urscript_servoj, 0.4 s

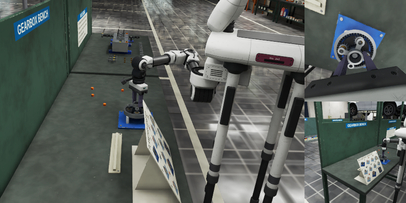R joints 74 100 -80 133 -76 90 6, 580 -36 110, 0 1 -100, 80 -60 0, 45. Torso joints 633. Base. Camera 136 1379 786, 23 -89 -41, -96 -28 7
servoj([1.2943, 1.7402, -1.3942, 2.3227, -1.3240, 1.5774, 0.1123])
rq_move(152)
set_torso([0.633])
set_base([0.000, 0.000, 0.0000])

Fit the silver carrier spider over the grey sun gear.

servoj([1.2935, 1.7238, -1.4360, 2.3354, -1.3644, 1.5562, 0.1185])
rq_move(167)
